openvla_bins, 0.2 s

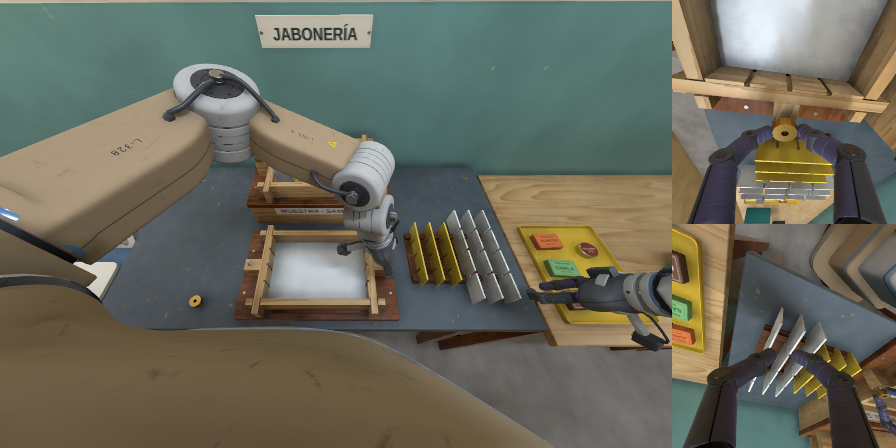R 431 138 472, -11 24 96, -94 29 -18, 16, tips 0 -16 146, 0 16 147. L 123 91 554, 30 46 83, -17 -83 52, 24, tips 0 22 146, 0 -19 146. Base. Head 15 57. Camera 604, 0 -54 -84

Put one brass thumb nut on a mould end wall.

128 128 128 128 128 128 31 128 128 128 128 128 128 127 129 129 128 128 128 20 128 134 130 128 120 131 128 128 128 128 128
